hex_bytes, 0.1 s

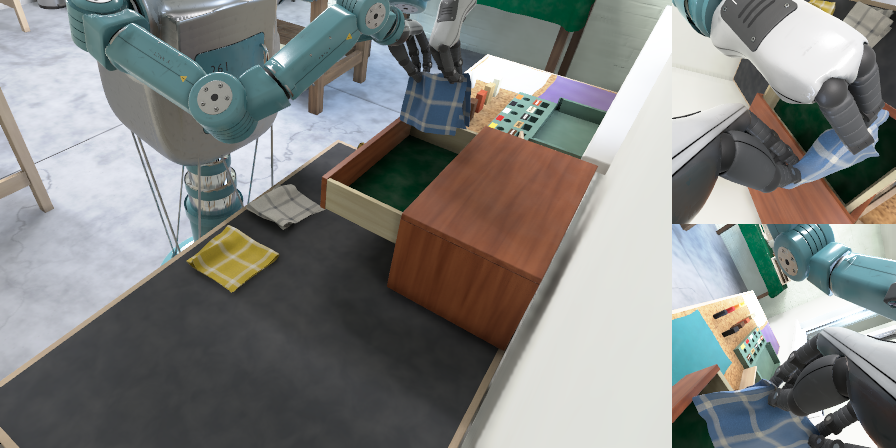R 190 395 909, 48 88 2, 47 -28 83, 0, tips 14 39 125, 22 54 126, 3 54 127. L 251 372 857, 44 90 5, 49 -28 82, 0, tips 14 -38 125, 21 -52 126, 4 -50 126. Base. Camera 687, 4 67 74, 100 -6 0

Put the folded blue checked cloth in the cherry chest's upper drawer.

7E27FA81E7EE7FC802FFF8008008008008008008008008007F07FC81B800800800FFF800800800800800800800800800800800800
